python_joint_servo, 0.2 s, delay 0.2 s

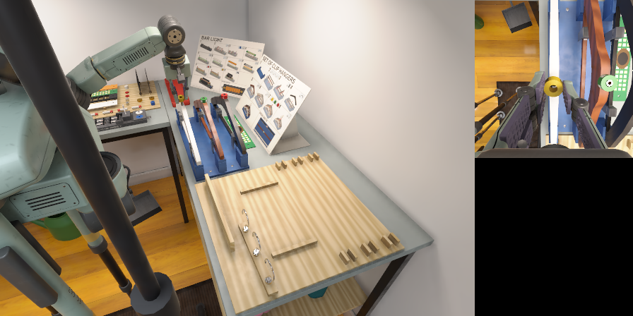R joints -105 111 65 98 80 109 95, 506 409 243, 1 26 -97, 100 -4 0, 23. Torso joints 603. Base. Camera 376 -520 681, 27 73 -63, 93 -37 -3
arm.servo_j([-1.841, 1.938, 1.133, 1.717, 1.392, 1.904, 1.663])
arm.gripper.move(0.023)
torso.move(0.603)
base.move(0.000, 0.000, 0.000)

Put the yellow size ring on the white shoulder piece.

arm.servo_j([-1.835, 1.934, 1.144, 1.726, 1.395, 1.902, 1.653])
arm.gripper.move(0.001)
